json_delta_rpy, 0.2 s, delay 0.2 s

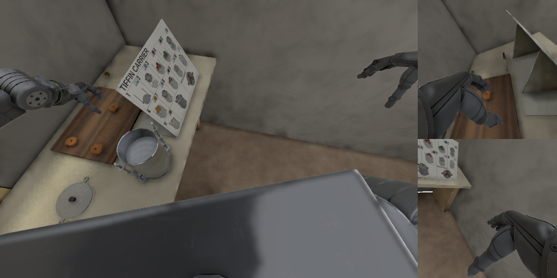R 322 -466 336, 0 0 -100, 100 0 0, 81, tips 13 -11 103, 18 89 104, 3 90 105, -11 90 102, -24 88 86. L 533 307 194, 1 -23 -97, -100 -9 1, 56, tips 13 -5 105, 20 -74 105, 5 -74 105, -8 -33 55, -18 -33 50. Base. Camera 114 -11 616, 45 -8 -89, -17 -98 0

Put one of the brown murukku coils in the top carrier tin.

{"left": {"position": {"x": 18.9, "y": 8.3, "z": -2.3}, "rotation": {"roll": -0.7, "pitch": -0.9, "yaw": 8.7}}}
